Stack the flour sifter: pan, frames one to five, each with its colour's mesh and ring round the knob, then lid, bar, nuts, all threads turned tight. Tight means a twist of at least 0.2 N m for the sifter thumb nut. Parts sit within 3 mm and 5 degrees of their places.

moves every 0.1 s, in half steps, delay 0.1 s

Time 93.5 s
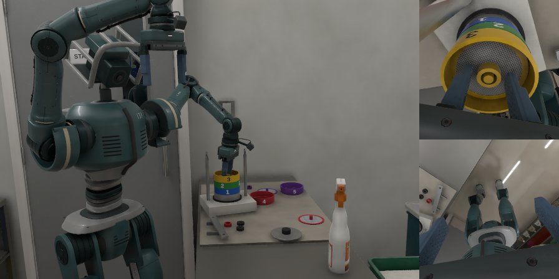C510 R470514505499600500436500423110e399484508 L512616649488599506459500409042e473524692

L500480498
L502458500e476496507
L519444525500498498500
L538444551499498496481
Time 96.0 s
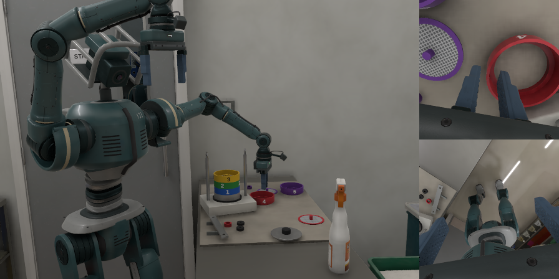C510 R470514505499600500436500423110e399483508 L555641678501600500467500406023e493543688

L500532500
L500532500
L500524500
L500514502
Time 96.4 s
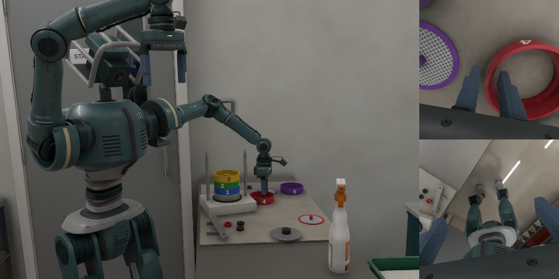C510 R470514505499600500436500423110e399483508 L555646679500600500467500406023e496546687

hold
hold
L500500500500500500477
hold
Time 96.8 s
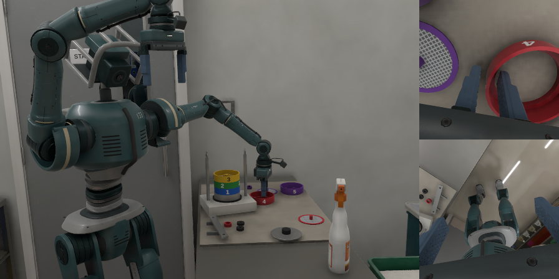C510 R470514505499600500436500423110e399483508 L555647679500600500467500406020e496546687

hold
hold
hold
hold
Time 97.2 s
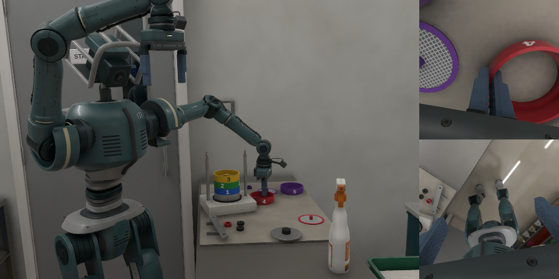C510 R470514505499600500436500423110e399483508 L555647679500600500467500406003e496546687

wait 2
L500480500
L500456502
L498426508
L493404515498498500500e456466521
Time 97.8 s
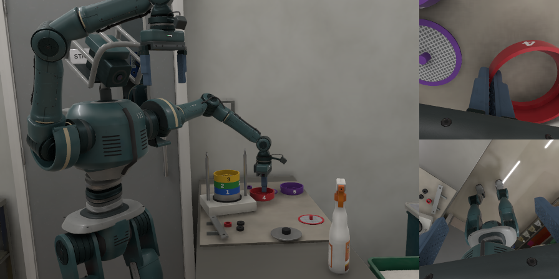C510 R470514505499600500436500423110e399483508 L555635680501600500467501406003e492542689

L479396522e443462525
L466404525
L450410524500504502500
L438416519500506502500
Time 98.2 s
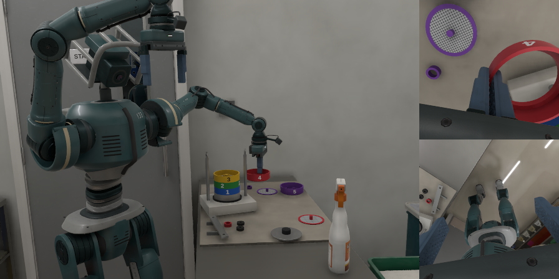C510 R470514506499600500436500423110e399483508 L546615685501600500466500406003e479533693

L424428510500508500500
L414442500500510500500
L408458480500510502500
L408470460500506502500
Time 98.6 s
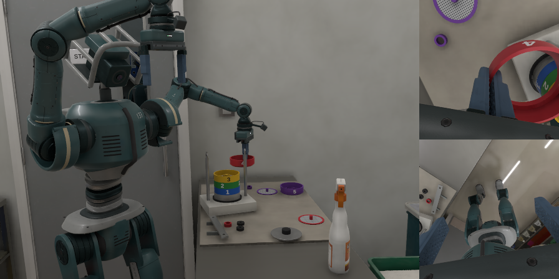C510 R470514506499600500436500423110e399483508 L530604684501600500460500408003e460523695

L426486437500500502500
L446498417500494502500
L468510413500490500500
L482518422498490500500
